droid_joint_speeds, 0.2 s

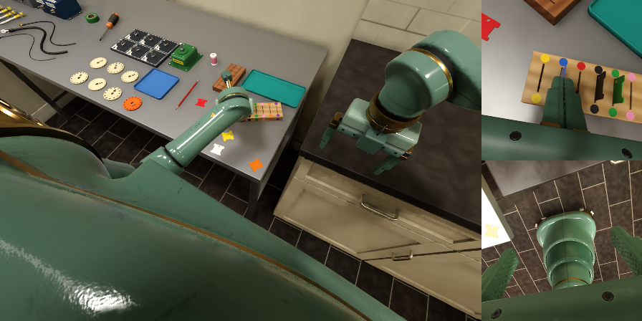R joints 101 19 -107 104 -112 89 -123, 405 -47 219, 0 0 -100, 0 -100 0, 110. L joints 12 16 -15 99 14 -92 79, 506 321 58, 54 37 -75, 56 -83 0, 0. Torso joints 437. Camera 91 35 606, 40 25 -88, 53 -85 0

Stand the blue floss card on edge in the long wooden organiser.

[0.00, 0.00, 0.00, 0.00, 0.00, 0.00, 0.00, 0.00, 0.14, -0.05, 0.16, -0.13, 0.40, -0.22, -0.19, 1.00, 0.000]
